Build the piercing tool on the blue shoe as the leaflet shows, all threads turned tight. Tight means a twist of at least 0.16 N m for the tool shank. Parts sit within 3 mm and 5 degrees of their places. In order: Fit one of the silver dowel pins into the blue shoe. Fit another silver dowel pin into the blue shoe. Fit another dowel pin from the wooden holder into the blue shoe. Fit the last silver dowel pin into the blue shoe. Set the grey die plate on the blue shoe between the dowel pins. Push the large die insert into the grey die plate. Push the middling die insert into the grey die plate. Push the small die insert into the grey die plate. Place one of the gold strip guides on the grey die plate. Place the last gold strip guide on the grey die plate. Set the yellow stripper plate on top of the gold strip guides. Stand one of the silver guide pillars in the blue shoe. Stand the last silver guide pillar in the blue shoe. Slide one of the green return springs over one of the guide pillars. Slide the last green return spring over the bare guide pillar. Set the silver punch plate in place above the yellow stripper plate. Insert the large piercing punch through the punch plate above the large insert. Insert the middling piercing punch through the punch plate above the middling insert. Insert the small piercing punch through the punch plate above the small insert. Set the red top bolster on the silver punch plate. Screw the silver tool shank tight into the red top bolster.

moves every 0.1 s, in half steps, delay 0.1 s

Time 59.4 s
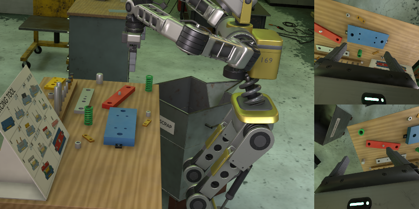C523 R494643784500600500501500400110e538600840 L489645684500600500502500400110e536602631

hold
B500500505
B500500517
B500500533
R500500497 L500500497 B500500548
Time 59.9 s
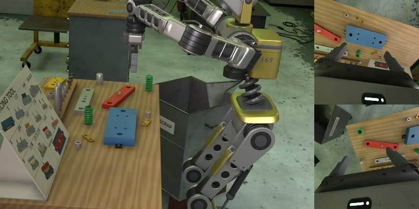C523 R493643781500600500504500400110e536600839 L490645681500600500505500400110e538602629

L501500496 B500500559
R500500497 B500500567
B500500570
B500500569
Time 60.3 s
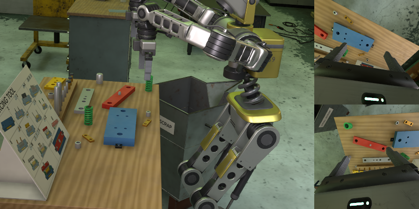C523 R486643760500600500522500402110e519600827 L502645662500600500523500403110e556602620

B500500563
B500500553
B500500539
B500500523
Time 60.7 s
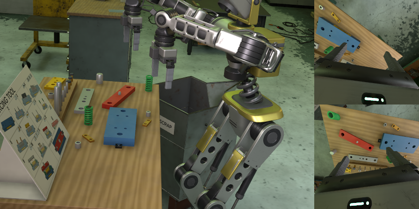C523 R483643740500600500539500408110e503600810 L516645645500600500539500408110e578602614

R500500503 L498500503 B502500511
R499500504 B509500513
R499500502 B521500528
B533501546
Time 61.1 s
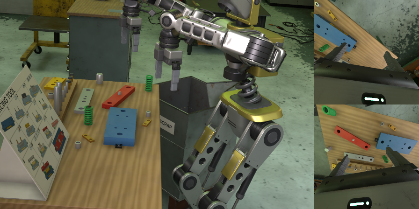C523 R481643734500600500543500410110e498600804 L519645641500600500544500410110e583602613

R497502493 L499504494 B542502559
B546503566
L501500498 B547503567
B544503563
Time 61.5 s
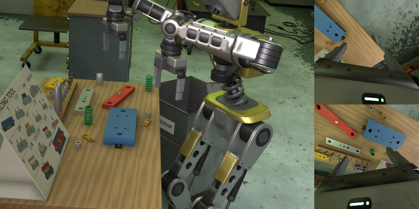C523 R468643704500600500558500419110e474600779 L521645619500600500559500419110e589602604

B537502553
B527501539
B514501521
L499498504
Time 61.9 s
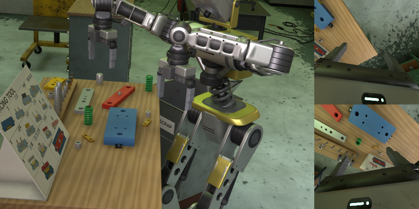C523 R460644678500600500569500428110e454600751 L525646602500600500570500428110e596602596

R501498506
hold
hold
hold
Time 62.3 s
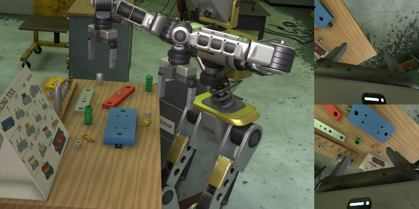C523 R461643678500600500570500428110e453600749 L525645602500600500570500428110e596602596

hold
R500500500
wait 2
R491506509500504500500
R482514519500508500460
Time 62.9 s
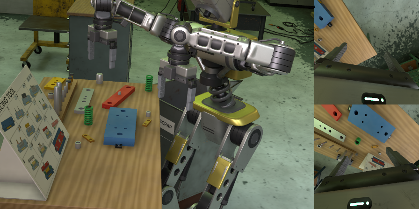C523 R461643678500600500569500428110e453600749 L525645602500600500570500429110e596602596

R467528536500518500460
R452540550500524500460
R442550562500530500460
R435554567500532500471
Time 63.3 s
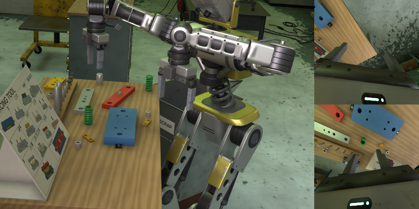C523 R452650687500600500559500419041e453605756 L525645602500600500570500429110e596602596

R434556569500532500500
R434556569500534500500e512532560
R435554567502534501500e513526551
R435554567502534501500e516526550
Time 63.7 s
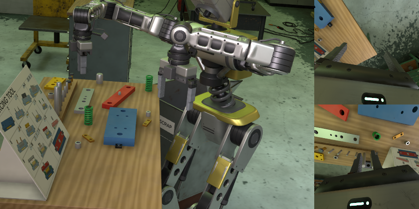C523 R439662701501600500537499407026e454613770 L525645602500600500570500429110e596602596

R434554569500534500500e516526546
R436554570500532500500
R440554563500530503500
R447554553500526503500
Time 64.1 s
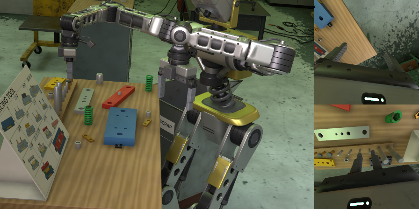C523 R425674716501600500513500401026e457618779 L525645602500600500570500429110e596602596

R463550538500518500500
R481546521500510500500
R493534507
R499520502
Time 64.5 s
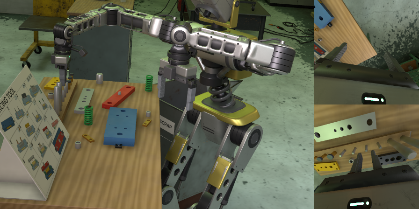C523 R418684723500600500502500400026e458622782 L525645602500600500570500429110e596602596

R500508500
R501504498
hold
hold
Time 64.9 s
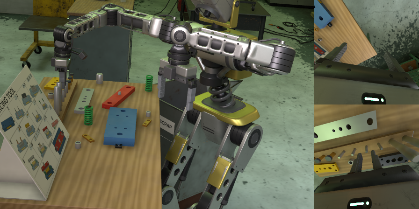C523 R418686723500600500502500400026e458622782 L525645602500600500570500429110e596602596

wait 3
R500512500
R499526502
R499538502
R500542500500502500500
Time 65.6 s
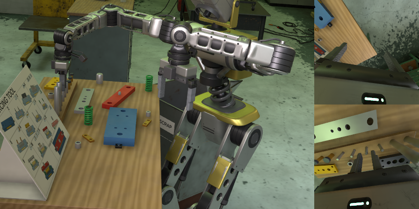C523 R418690723500600500502500400026e458623782 L525645602500600500570500429110e596602596

R500534500
R500520500
R500508500
hold
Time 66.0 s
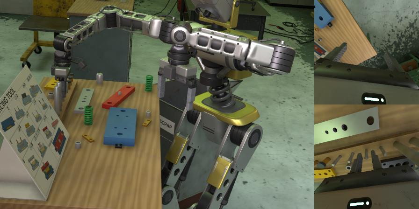C523 R418696723500600500501500400026e458624781 L525645602500600500570500429110e596602596

hold
R500500500500500500474
hold
hold
hold
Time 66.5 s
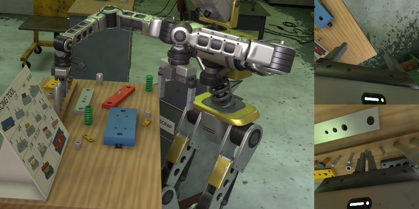C523 R418696723500600500501500400008e458624781 L525645602500600500570500429110e596602596

hold
R500490500
R500476500
R500458500
R503444500
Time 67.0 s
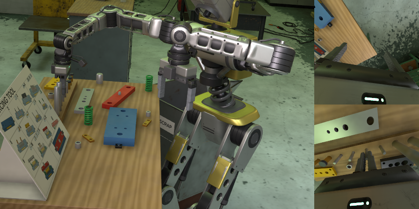C523 R418693723500600500501500400008e458624781 L525645602500600500570500429110e596602596

R514430488500502500500
R529424474500506500500
R549444451500512500500e493478483
R566474434500518500500
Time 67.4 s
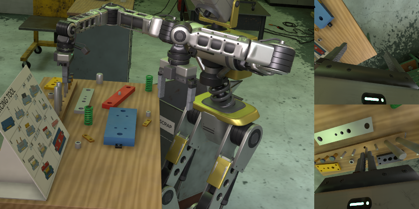C523 R422678719500600500498500400008e458621782 L525645602500600500570500429110e596602596

R575494428501520498500
R576500427501520498500
R576500427498520499500
R578500425498520499500e482482446
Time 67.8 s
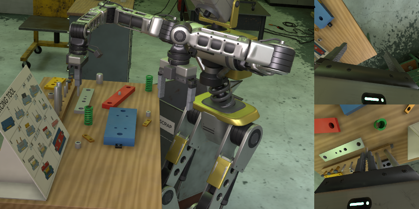C523 R438676704500600501484501401008e455618775 L525645602500600500570500429110e596602596

R578502425498520499500e482480438
R576500427500520500500e484480430
R576500427500520500500e487482422
R576500427498520499500e491486420
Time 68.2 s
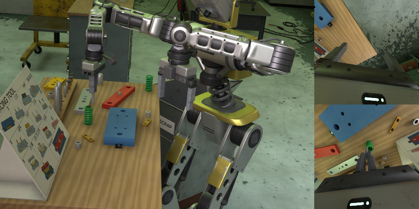C523 R455676688500600501469500405008e451614762 L525645602500600500570500429110e596602596

R578500425498520499500e495486418
R575502428500520500500e500486414
R568520435500518500500e504496415
R557538444498514499500e506508426
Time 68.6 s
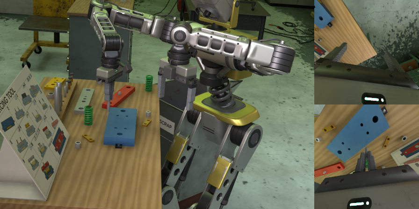C523 R471677673500600501456500410008e450611743 L525645602500600500570500429110e596602596

R534548465498508499500
R513546485
R504534498
R500518500
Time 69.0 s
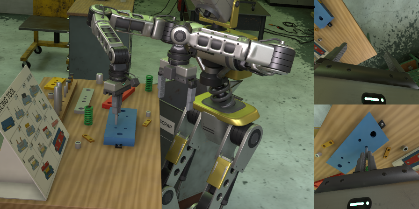C523 R477687666500600500452500413008e451614732 L525645602500600500570500429110e596602596

R500506500
R499502502
R499502502
R500500500500502500500
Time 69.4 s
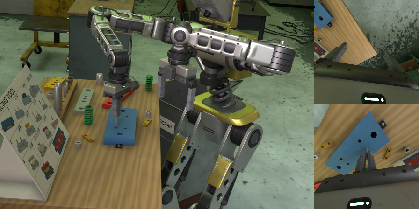C523 R477688667500600500452500412008e451615731 L525645602500600500570500429110e596602596

R500500500
hold
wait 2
R499502502500500503500
R499504502
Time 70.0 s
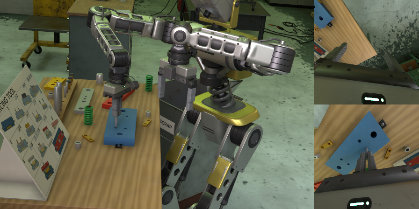C523 R477688667500600500451500413008e451615731 L525645602500600500570500429110e596602596

R500508500
R500510500
R500512500
R500516500
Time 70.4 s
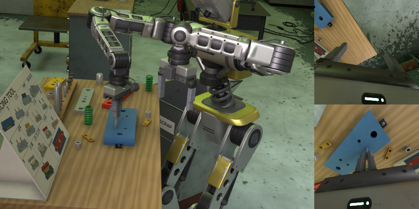C523 R477690667499600500451500413008e451616731 L525645602500600500570500429110e596602596

R500518500
R500518500
R500518503
R499518504
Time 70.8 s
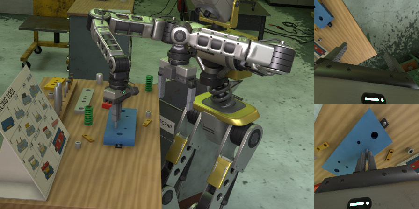C523 R477694667499600500451500413008e451617730 L525645602500600500570500429110e596602596

R499518504
R501520506
R500526507
R500532507
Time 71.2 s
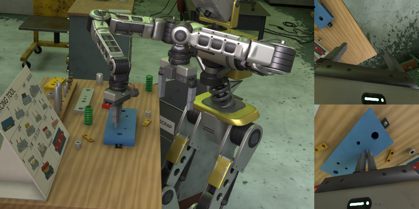C523 R477695667499600499451499413008e451619731 L525645602500600500570500428110e596602596

R500536507
R500534507
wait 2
R499518504
R498504499503500500510
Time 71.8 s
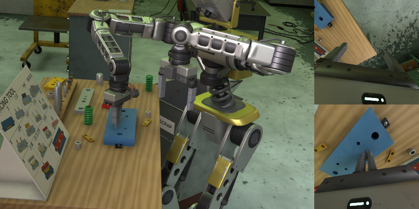C523 R477696667499600499451498413008e451619731 L526645602500600500570500429110e596602596

R498502499
hold
hold
R500496500
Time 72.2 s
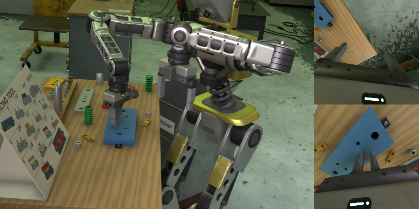C523 R477696667499600500451500413018e451619730 L525645602500600500570500429110e596602596

R500486500
R500470500
R496444502e502468511
R489426509500502500500e500458527
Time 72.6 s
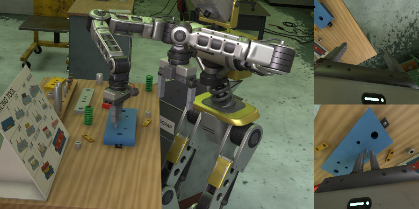C523 R477693667499600500451499413018e451618731 L525645602500600500570500429110e596602596

R466432527500508500500
R440450546501516498500
R421466559501520498500
R415474565500522500500
